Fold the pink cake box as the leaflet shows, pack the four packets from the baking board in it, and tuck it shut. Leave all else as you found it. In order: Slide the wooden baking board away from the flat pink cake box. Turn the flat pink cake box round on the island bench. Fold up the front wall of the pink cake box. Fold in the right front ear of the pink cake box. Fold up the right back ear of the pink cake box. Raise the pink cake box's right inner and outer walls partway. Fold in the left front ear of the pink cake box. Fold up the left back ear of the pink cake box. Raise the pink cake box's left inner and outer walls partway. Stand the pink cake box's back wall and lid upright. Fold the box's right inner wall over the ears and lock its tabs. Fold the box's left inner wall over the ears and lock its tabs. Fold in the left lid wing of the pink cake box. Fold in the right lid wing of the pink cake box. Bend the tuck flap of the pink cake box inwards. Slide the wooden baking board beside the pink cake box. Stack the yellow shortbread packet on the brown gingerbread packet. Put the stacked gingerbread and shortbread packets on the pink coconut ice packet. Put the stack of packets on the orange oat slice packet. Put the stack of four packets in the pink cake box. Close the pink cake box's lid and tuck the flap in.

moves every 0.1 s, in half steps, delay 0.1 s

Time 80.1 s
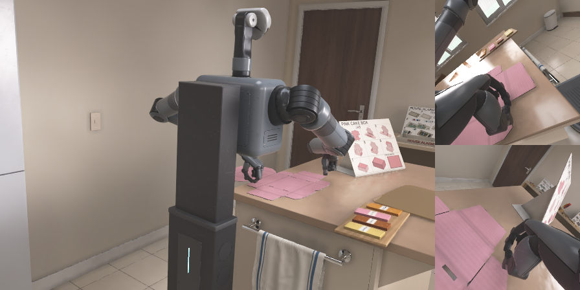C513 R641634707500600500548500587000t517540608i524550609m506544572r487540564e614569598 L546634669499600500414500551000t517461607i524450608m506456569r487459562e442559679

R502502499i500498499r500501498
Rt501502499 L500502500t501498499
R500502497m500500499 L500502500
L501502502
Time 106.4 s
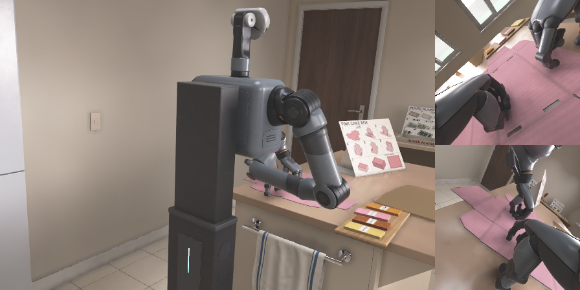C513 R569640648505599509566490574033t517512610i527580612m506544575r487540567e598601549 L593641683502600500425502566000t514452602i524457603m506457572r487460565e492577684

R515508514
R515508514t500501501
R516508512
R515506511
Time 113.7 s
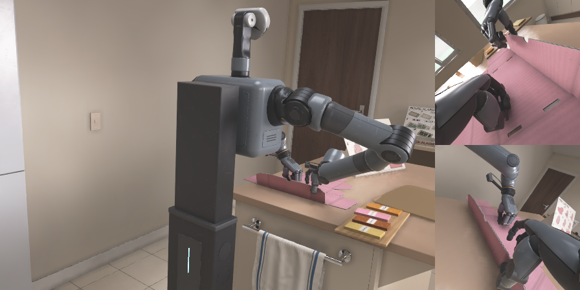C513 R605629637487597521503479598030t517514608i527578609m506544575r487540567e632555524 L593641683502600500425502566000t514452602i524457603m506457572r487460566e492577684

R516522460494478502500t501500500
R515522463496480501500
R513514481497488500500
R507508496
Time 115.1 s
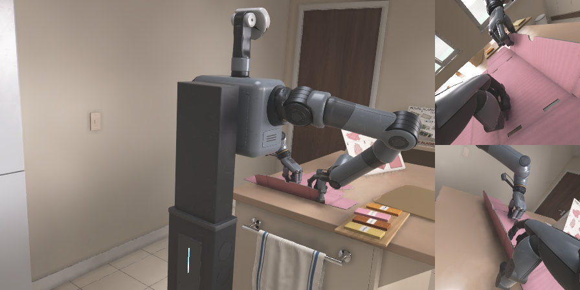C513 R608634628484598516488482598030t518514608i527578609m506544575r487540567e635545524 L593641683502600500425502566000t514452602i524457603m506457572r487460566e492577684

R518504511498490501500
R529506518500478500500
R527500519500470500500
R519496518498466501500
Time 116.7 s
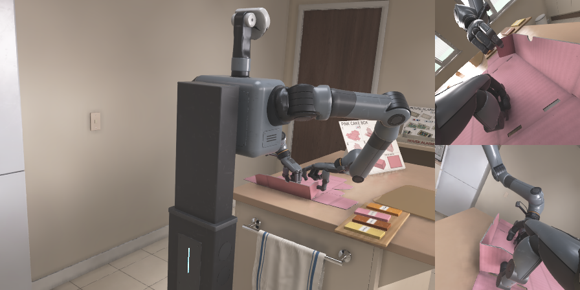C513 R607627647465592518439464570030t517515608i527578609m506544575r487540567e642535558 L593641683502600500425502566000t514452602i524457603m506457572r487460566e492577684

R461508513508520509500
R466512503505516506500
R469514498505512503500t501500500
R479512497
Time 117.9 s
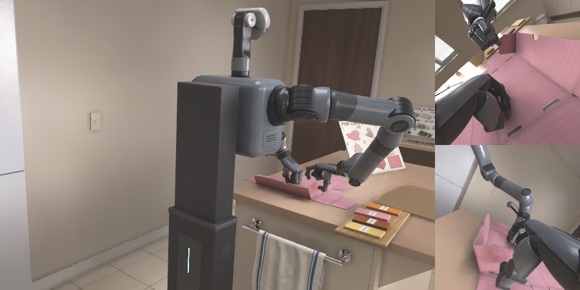C513 R611625643465590526450458576030t517514608i527578609m506544575r487540567e641536548 L593641683502600500425502566000t514452602i524457603m506457572r487460566e492577684

R554454532491488487500
R569476543489484481500
R579498548487482476500i500500501
R580514547487482476500
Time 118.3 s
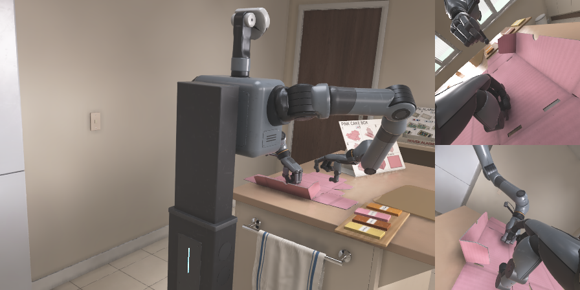C513 R622616646473594519440468573033t517513610i527580611m506544575r487540567e642527554 L593641683502600500425502566000t514451602i524457603m506457572r487460566e492577684

R574534542487484479500e491508584
R564554537489486481500e487524580
R546566529493490485500e487540561
R530572519495494491500e487550543
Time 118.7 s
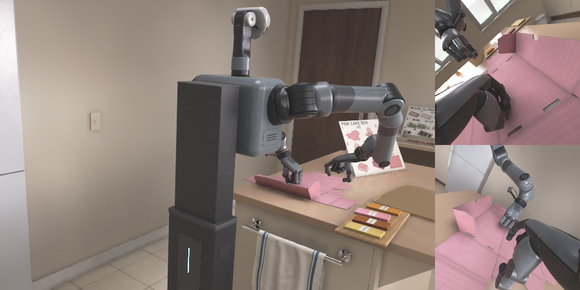C513 R639624655488599507427486566033t517513610i527580612m506544575r487540567e639532574 L593641683502600500425502566000t514451602i524457603m506457572r487460566e492577684

R519570510e488548529
R511562506500500497500
R507542505
R505516506
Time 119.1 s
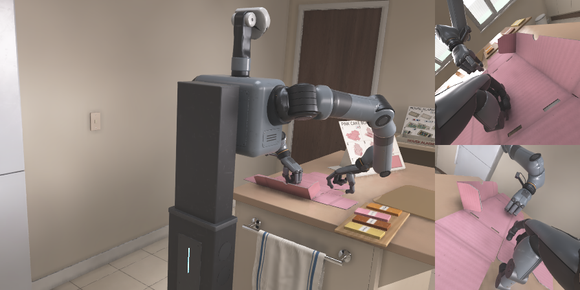C513 R642636656490599506425489565033t517513610i527580612m506544575r487540567e637539579 L593641683502600500425502566000t514451602i524457603m506457572r487460566e492576684

hold
hold
R504506505
R504512507
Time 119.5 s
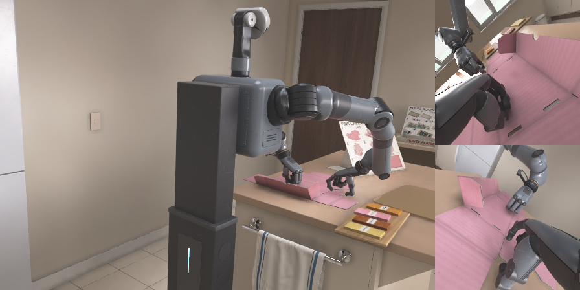C513 R642637656491599506425489565033t517513610i527580612m506544575r487540567e637541579 L593641683502600500425502566000t514451602i524457603m506457572r487460566e492576684

R501518510
R499518508
R502518506
R505518503
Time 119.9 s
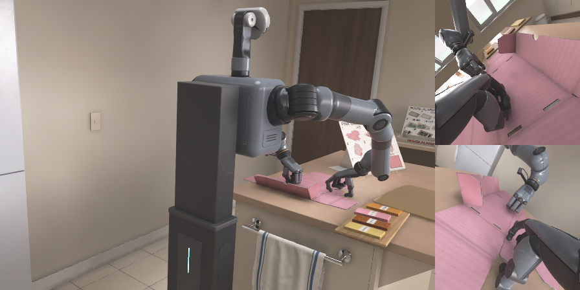C513 R642639657491599506425490565032t518513609i527580612m506544575r487540567e636542580 L593641683502600500425502566000t514451602i524457603m506457572r487460566e492576684

R503514503t499499502
hold
hold
hold
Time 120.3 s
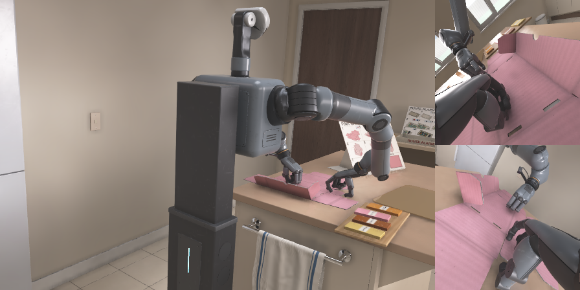C513 R642639657492600506425490566032t518513609i527580612m506544575r487540567e636542580 L593641683502600500425502566000t514451602i524457603m506457572r487460566e492576684

R501514504t498498502
R498512507
R497510508
R496510511t498499502
R495510512
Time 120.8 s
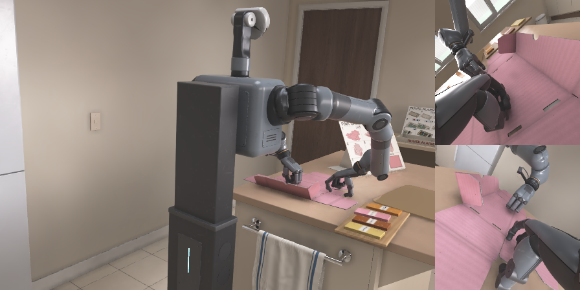C513 R641639658492600506425490566033t517512610i527580612m506544575r487540567e636542580 L593641683502600500425502566000t514451602i524457603m506457572r487460566e492576684

R495510510
R495510510
R497510508t500500501
R498510507t500501501
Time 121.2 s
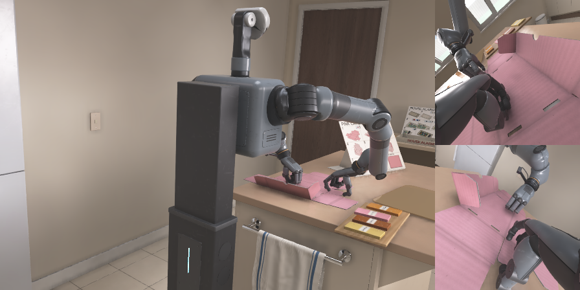C513 R640639659492600506425490566034t516511611i527580612m506544575r487540567e636542581 L593641683502600500425502566000t514451602i524457603m506457572r487460566e492576684

hold
Rt501501501
hold
Rt501502500
R500510506
R498510507t501502500
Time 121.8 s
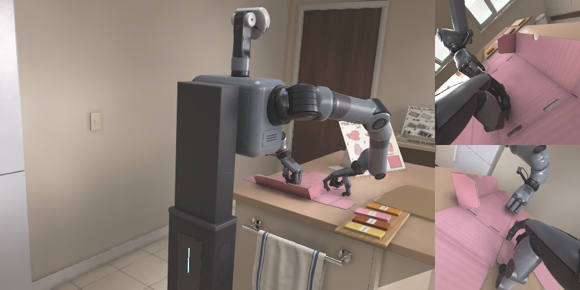C513 R639639660492599506425490565033t517512611i527580612m506544575r487540567e636542581 L593641683502600500425502566000t514451602i524457603m506457572r487460566e492576684

R498510507
R497508508
hold
Rt501502500
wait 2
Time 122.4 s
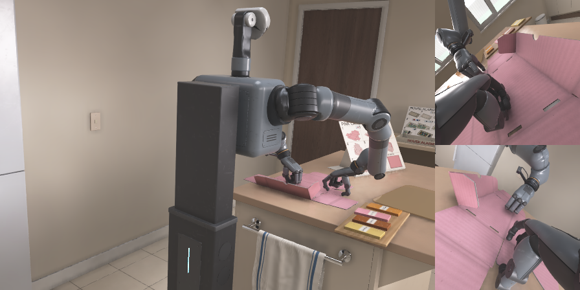C513 R639639660492599506425490566034t517512611i527580612m506544575r487540567e636542581 L593641683502600500425502566000t514451602i524457603m506457572r487460566e492576684

R500502506498500501500
R494498508t500503499
R495492510
R494488511500498503500
R494484511
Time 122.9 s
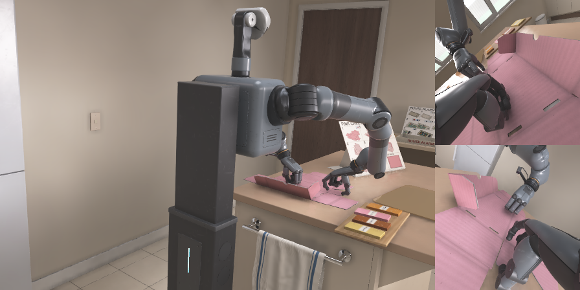C513 R639637660492600505425491566034t517511611i527580612m506544575r487540567e636540581 L593641683502600500425501566000t514451602i524457603m506457572r487460566e492576684

R492484512t501504498
R491484514t501505498
R492486512t501503499i500498497
R508498501489500509500t500505500i500497500r500500499
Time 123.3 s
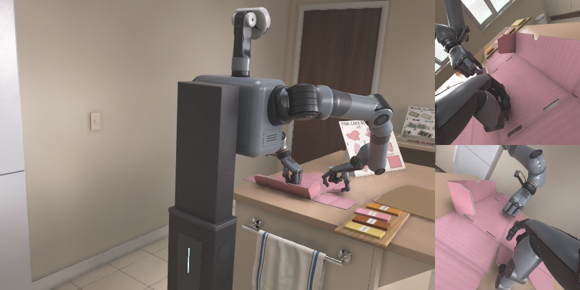C513 R638633661492600505425490566034t517511611i527580612m506544575r487540567e637537580 L593641683502600500425501566000t514452602i524457603m506457572r487460566e492576684

R524512487482500516500t500506500i500496500m500500498r500500498e490536516
R526532488488500510500t500505499i500496500m500500497r500500497
R516544494495500504500t500504499m500500497r500500497
R505536503t500498500i500502500m500500502r500500502
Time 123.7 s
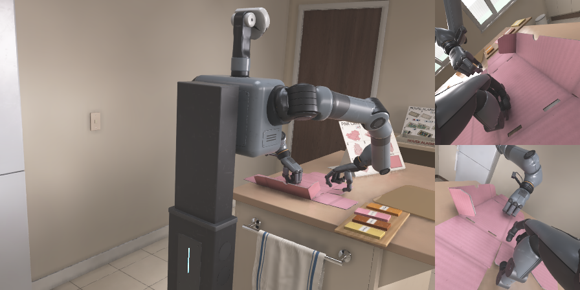C513 R641636658485599497426490566026t517517610i527575611m506544572r487540564e635545583 L593641683502600500425502566000t514451602i524457603m506457572r487460566e492576684

R497520508t500497498i500503499 L493540501
R493508514
R492504515
R495500512
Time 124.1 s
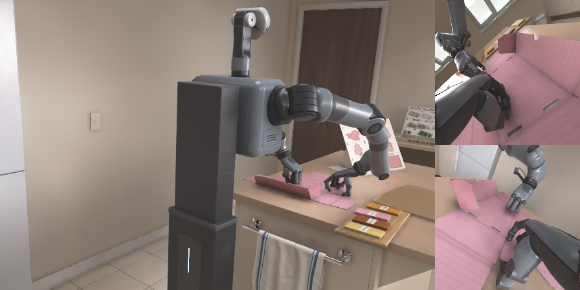C513 R639639659485599497426491566030t517514608i527577610m506544575r487540567e634546585 L593641683502600500425502566000t514451602i524457603m506457572r487460566e492576684

R498494510
R496490511
R496486511
R495480512
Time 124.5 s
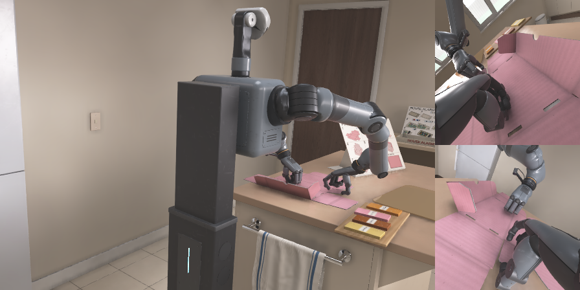C513 R639638659485599497426491566031t517513608i527578609m506544575r487540567e634545584 L593641683502600500425501566000t514451602i524457603m506457572r487460566e492576684

R493478514500500503500t499502499
R492478515502500506500
R490478516505500509500t499503499
R486478520509500511500
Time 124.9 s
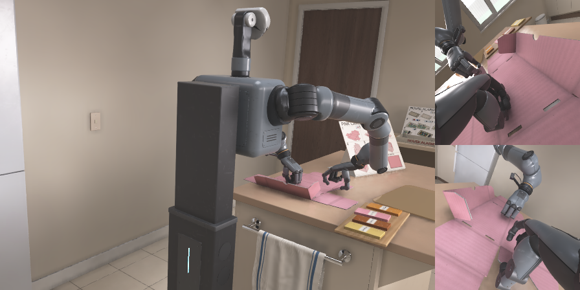C513 R637632661484599498426489567030t517514608i527578609m506544575r487540567e635541583 L593641683502600500425502566000t514451602i524457603m506457572r487460566e492576684

R480482526510502512500
R475492529509502513500
R471502533506500510500
R469510535504500507500
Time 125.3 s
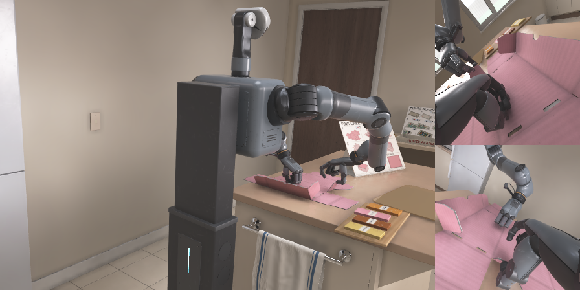C513 R633627665476597505428479566028t517516607i527578609m506544575r487540567e636541582 L593641683502600500425501566000t514451602i524457603m506457572r487460566e492576684

R469512535502502506500
R468514536507508508500t500499500
R469514540510514512500
R470524539512518514500
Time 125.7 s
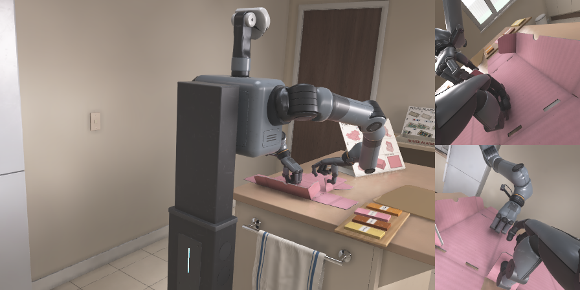C513 R624629673471595511432471568029t517516608i527578609m506544575r487540567e634546584 L593641683502600500425502566000t514451602i524457603m506457572r487460566e492576684

R476536534513516512500
R484536524511512509500t501499500
R495530515505506506500
R499518508
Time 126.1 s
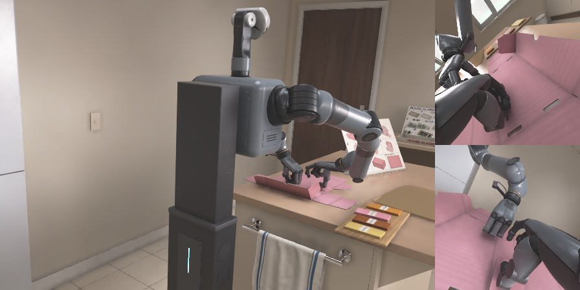C513 R618634679465591522442461571029t517515608i527578609m506544575r487540567e631554584 L593641683502600500425502566000t514451602i524457603m506457572r487460566e492576684

hold
hold
R513486494495496494500e513470502
R524468482489490491500e517444498
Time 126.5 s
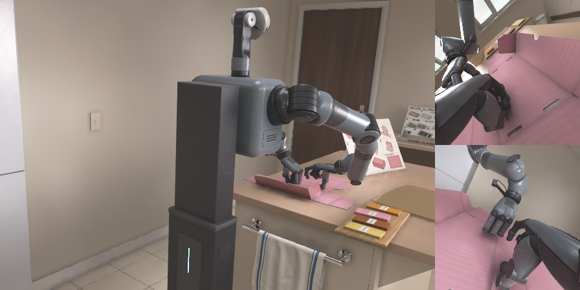C513 R618635679465591522442460571029t518515608i527578609m506544575r487540567e631555584 L593641683502600500425502566000t514451602i524457603m506457572r487460566e492576684

R536468474487484488500
R542484466485482486500
R545502466485486486500
R545508466488490489500
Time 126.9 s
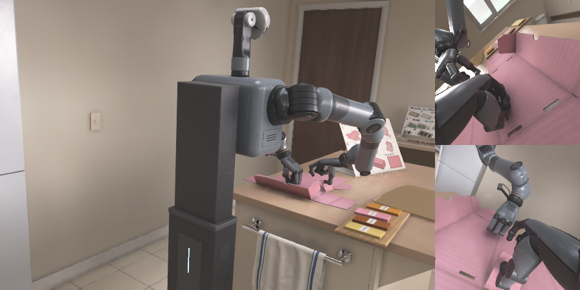C513 R624629673472595511432472568029t518515608i527578609m506544575r487540567e634544584 L593641683502600500425502566000t514451602i524457603m506457572r487460566e492576684

R535482464493494492500
R526452459496498495500t499498502i500502502
R524454442498500494500
R528474425499500493500
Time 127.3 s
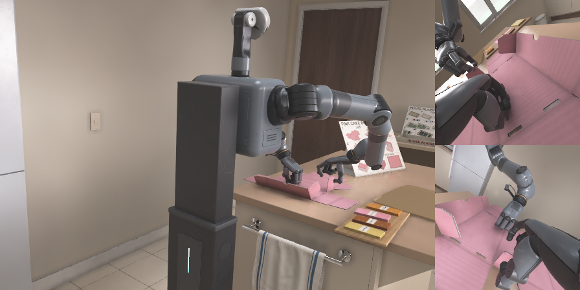C513 R631624663478597505427481566030t518514608i527578610m506544575r487540567e637536579 L593641683502600500425502566000t514451602i524457603m506457572r487460566e492576684

R532492414501498492500t500499501
R533504413499498493500
R534518415499500493500e506476437
R531530417500500494500
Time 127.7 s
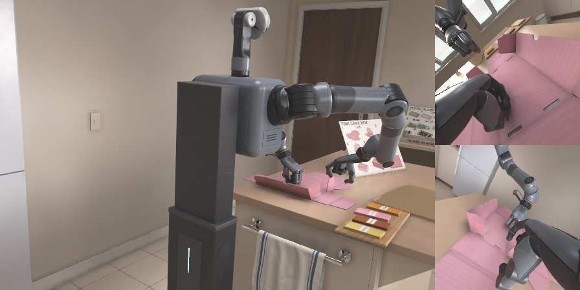C513 R638621642486599505426486566033t517513610i527580611m506544575r487540567e642526560 L593641683502600500425502566000t514451602i524457603m506457572r487460566e492576684

R528546431500500494500
R522562446499500496500
R515568468
R509564486499500498500
